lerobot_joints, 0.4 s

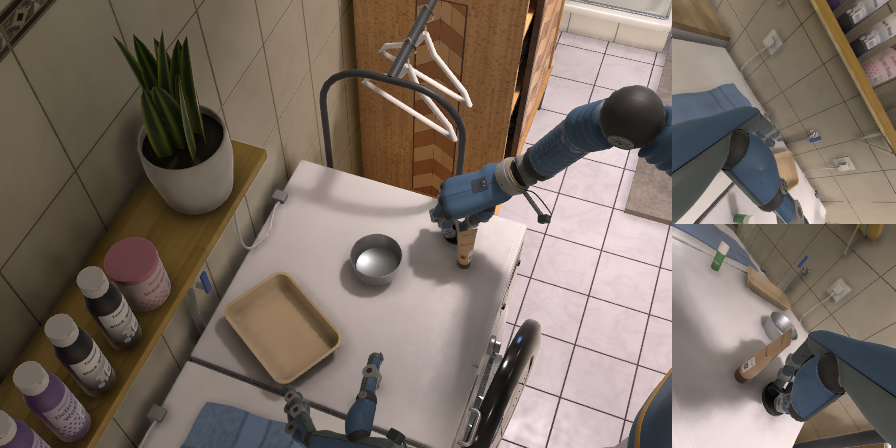R joints 125 -9 -18 108 -49 40 23, 729 -302 40, 19 -13 -97, 84 53 10, 8, tips 26 57 198, 42 91 200, 11 91 200, -18 64 106. L joints 145 55 14 119 -11 20 49, 755 311 310, 53 -82 -21, -72 -56 41, 154, tips 26 17 196, 37 -167 199, 7 -168 200, -22 -169 194. Torso joints 336. Camera 383 833 1728, 31 -49 -82, -89 -45 -7
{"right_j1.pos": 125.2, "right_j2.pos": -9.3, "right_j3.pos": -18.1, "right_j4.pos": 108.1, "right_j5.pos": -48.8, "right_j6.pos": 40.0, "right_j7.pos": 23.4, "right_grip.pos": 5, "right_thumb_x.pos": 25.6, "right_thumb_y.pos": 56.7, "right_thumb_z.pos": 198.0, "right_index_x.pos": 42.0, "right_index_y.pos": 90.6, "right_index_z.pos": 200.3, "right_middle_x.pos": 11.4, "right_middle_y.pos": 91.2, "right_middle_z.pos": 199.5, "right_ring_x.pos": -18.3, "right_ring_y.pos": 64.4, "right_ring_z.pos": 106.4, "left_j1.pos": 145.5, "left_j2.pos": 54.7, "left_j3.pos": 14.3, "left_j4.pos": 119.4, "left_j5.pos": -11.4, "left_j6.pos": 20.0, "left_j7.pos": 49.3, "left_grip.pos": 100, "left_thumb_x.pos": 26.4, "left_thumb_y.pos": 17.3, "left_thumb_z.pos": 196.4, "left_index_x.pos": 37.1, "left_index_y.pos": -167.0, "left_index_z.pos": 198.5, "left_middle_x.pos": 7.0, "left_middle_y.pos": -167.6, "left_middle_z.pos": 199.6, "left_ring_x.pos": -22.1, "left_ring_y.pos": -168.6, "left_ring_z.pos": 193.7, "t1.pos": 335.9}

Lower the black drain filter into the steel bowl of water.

{"right_j1.pos": 127.8, "right_j2.pos": -8.8, "right_j3.pos": -17.5, "right_j4.pos": 108.1, "right_j5.pos": -52.3, "right_j6.pos": 39.0, "right_j7.pos": 25.1, "right_grip.pos": 0, "right_thumb_x.pos": 27.6, "right_thumb_y.pos": 68.8, "right_thumb_z.pos": 193.9, "right_index_x.pos": 40.7, "right_index_y.pos": 84.5, "right_index_z.pos": 197.2, "right_middle_x.pos": 10.4, "right_middle_y.pos": 84.4, "right_middle_z.pos": 197.5, "right_ring_x.pos": -18.3, "right_ring_y.pos": 64.8, "right_ring_z.pos": 98.0, "left_j1.pos": 145.7, "left_j2.pos": 54.7, "left_j3.pos": 14.2, "left_j4.pos": 119.5, "left_j5.pos": -11.4, "left_j6.pos": 20.0, "left_j7.pos": 49.3, "left_grip.pos": 100, "left_thumb_x.pos": 26.4, "left_thumb_y.pos": 17.3, "left_thumb_z.pos": 196.4, "left_index_x.pos": 37.1, "left_index_y.pos": -167.0, "left_index_z.pos": 198.5, "left_middle_x.pos": 7.0, "left_middle_y.pos": -167.6, "left_middle_z.pos": 199.6, "left_ring_x.pos": -22.1, "left_ring_y.pos": -168.6, "left_ring_z.pos": 193.7, "t1.pos": 335.8}
